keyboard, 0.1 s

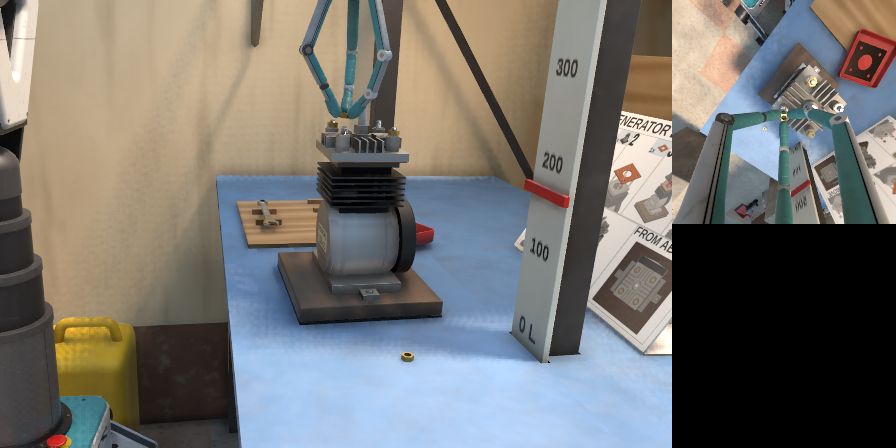R 17 87 825, 0 100 0, 91 0 41, 10, tips 0 -12 199, 10 6 199, -10 5 199. Camera 1121, 1 29 96, 100 -5 0

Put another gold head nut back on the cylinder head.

> f1 w1 q2 x10
